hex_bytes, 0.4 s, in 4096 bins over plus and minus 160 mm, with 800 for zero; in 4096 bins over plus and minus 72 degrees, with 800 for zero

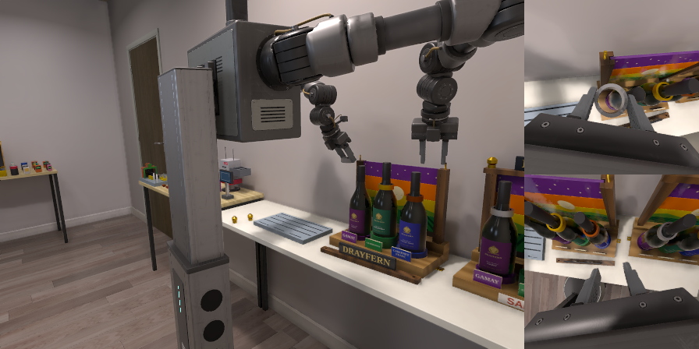R 490 153 916, 17 94 29, 86 0 -51, 41. L 337 193 1264, 54 82 20, 34 1 -94, 53. Base. Camera 542, -1 19 98, 100 4 0

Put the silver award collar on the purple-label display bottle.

800800800800800800A0B942A528187747FC8D48E8800800800
